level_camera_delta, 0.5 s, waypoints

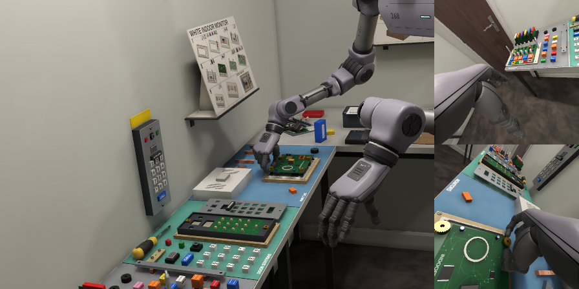R 115 678 1757, 0 100 1, -69 1 -72, 12, tips 11 26 107, 22 63 109, 5 45 63, -12 42 56, -28 40 51. L 204 483 909, 0 100 0, 93 0 36, 96, tips 15 12 123, 26 -105 124, 5 -106 125, -16 -106 122, -40 -102 103. Base. Camera 706, -3 30 95, 99 11 0

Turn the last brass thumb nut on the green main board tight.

R500499498499476500499t503501501i500502501m500498507r500498506l501498505 L500500499 B500500500
